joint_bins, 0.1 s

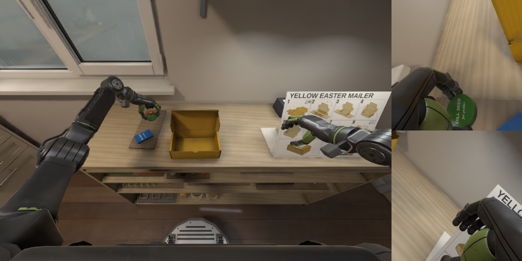R joints 118 104 -120 129 65 -36 21, 420 -363 1019, 33 9 -94, 91 23 34, 50, tips 15 15 125, 21 80 125, 4 79 125, -13 80 121, -28 82 109. L joints 61 31 -39 58 78 -77 -50, 621 235 936, 1 0 -100, -50 87 -1, 49, tips 15 -14 125, 24 -77 125, 6 -78 125, -10 -40 61, -21 -39 55. Torso joints 441. Base. Head 0 49. Camera 101 -1 1408, 66 0 -75, 0 -100 0

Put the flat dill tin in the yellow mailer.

128 128 128 128 128 128 128 132 128 128 128 128 128 128 128 128 128 128 128 128 128 128 128 128 128 128 128 128 128 128 89 128 128 128 128 128 128 128 128 128 128 128 128 128 128 128 128 128 128 128 128 128
